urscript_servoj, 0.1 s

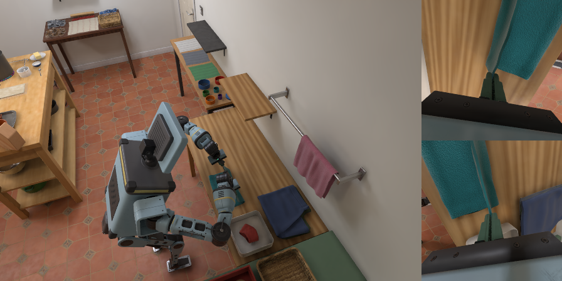R joints 106 37 -81 109 62 -87 -19, 543 -142 893, 35 2 -94, 94 0 35, 3. L joints 110 28 -84 103 64 -89 -16, 550 98 899, 34 1 -94, -94 0 -34, 3. Torso joints 389. Base. Camera 168 -964 2349, 19 65 -73, 94 -33 -4
servoj([1.8545, 0.6372, -1.4143, 1.9024, 1.0905, -1.5223, -0.3333]) # right
rq_move(249) # right
servoj([1.9170, 0.4959, -1.4681, 1.8056, 1.1175, -1.5470, -0.2733]) # left
rq_move(249) # left
set_torso([0.389])
set_base([0.000, 0.000, 0.0000])

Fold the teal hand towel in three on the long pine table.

servoj([1.8522, 0.6349, -1.4150, 1.8890, 1.0909, -1.5161, -0.3420]) # right
rq_move(254) # right
servoj([1.9155, 0.4909, -1.4697, 1.7908, 1.1171, -1.5425, -0.2816]) # left
rq_move(254) # left
set_base([-0.009, 0.001, -0.0012])
